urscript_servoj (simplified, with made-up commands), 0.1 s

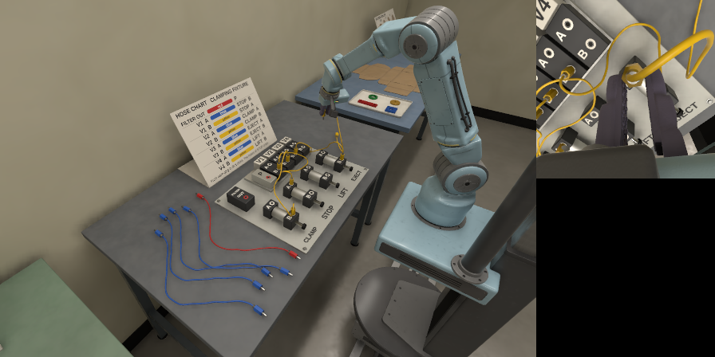R joints -29 25 -45 111 6 40 3, 552 -81 210, 26 -20 -95, -59 -81 1, 14. Torso joints 511. Base. Camera 110 875 747, 46 -61 -64, -81 -59 -1
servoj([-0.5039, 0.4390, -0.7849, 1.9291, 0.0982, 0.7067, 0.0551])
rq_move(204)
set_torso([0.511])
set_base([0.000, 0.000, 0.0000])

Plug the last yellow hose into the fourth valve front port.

servoj([-0.6176, 0.5714, -0.8180, 1.9441, 0.1633, 0.5044, 0.2465])
rq_move(255)
